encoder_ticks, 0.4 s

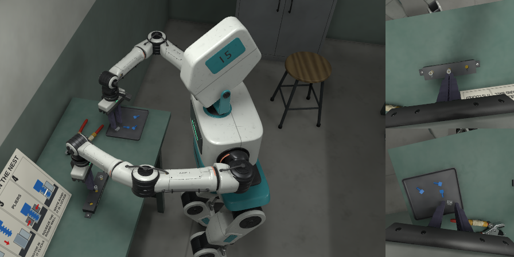R joints 98 61 -98 106 -87 88 -93, 443 -305 50, 0 0 -100, 67 75 0, 30. L joints 97 1 -103 51 -76 85 -154, 568 14 51, -1 0 -100, 38 92 0, 1. Torso joints 324. Base. Camera 372 962 1403, -14 -65 -75, -98 20 2
3158,2741,938,3255,1062,3051,987,30,3154,2057,875,2629,1184,3014,298,1,324,0,0,2048

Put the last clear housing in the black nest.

3158,2740,938,3254,1063,3051,987,30,3151,2057,874,2629,1182,3010,300,0,324,0,0,2048
